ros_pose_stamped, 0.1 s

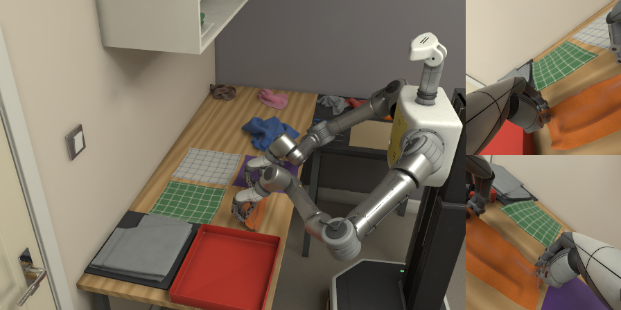R 648 7 57, 2 1 -100, 100 0 2, 0, tips 18 45 133, 26 57 136, 6 56 135, -11 52 131. L 662 205 56, 2 -1 -100, -100 0 -2, 0, tips 18 -45 133, 25 -60 135, 6 -59 135, -11 -54 131. Base. Camera 493 1594 1195, 13 -84 -53, -99 -15 0
right_pose: {position: {x: 0.6477, y: 0.0067, z: 0.0565}, orientation: {x: 0.708, y: 0.706, z: 0.009, w: 0.002}}
right_gripper: {position: 0.0000}
right_thumb: {thumb_x: 0.0177, thumb_y: 0.0450, thumb_z: 0.1328}
right_index: {index_x: 0.0262, index_y: 0.0574, index_z: 0.1357}
right_middle: {middle_x: 0.0062, middle_y: 0.0556, middle_z: 0.1349}
right_ring: {ring_x: -0.0114, ring_y: 0.0517, ring_z: 0.1312}
left_pose: {position: {x: 0.6621, y: 0.2050, z: 0.0565}, orientation: {x: -0.708, y: 0.706, z: -0.009, w: 0.005}}
left_gripper: {position: 0.0000}
left_thumb: {thumb_x: 0.0178, thumb_y: -0.0455, thumb_z: 0.1325}
left_index: {index_x: 0.0248, index_y: -0.0596, index_z: 0.1354}
left_middle: {middle_x: 0.0056, middle_y: -0.0589, middle_z: 0.1349}
left_ring: {ring_x: -0.0110, ring_y: -0.0538, ring_z: 0.1312}
base: {forward: 0.0000, left: 0.0000, turn_left: 0.000}

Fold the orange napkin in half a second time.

right_pose: {position: {x: 0.6445, y: 0.0065, z: 0.0581}, orientation: {x: 0.708, y: 0.706, z: 0.007, w: 0.002}}
right_thumb: {thumb_x: 0.0197, thumb_y: 0.0688, thumb_z: 0.1218}
right_index: {index_x: 0.0221, index_y: 0.0412, index_z: 0.1289}
right_middle: {middle_x: 0.0058, middle_y: 0.0482, middle_z: 0.1311}
right_ring: {ring_x: -0.0115, ring_y: 0.0524, ring_z: 0.1312}
left_pose: {position: {x: 0.6572, y: 0.2046, z: 0.0571}, orientation: {x: -0.708, y: 0.706, z: -0.007, w: 0.004}}
left_thumb: {thumb_x: 0.0198, thumb_y: -0.0678, thumb_z: 0.1220}
left_index: {index_x: 0.0217, index_y: -0.0430, index_z: 0.1282}
left_middle: {middle_x: 0.0059, middle_y: -0.0512, middle_z: 0.1310}
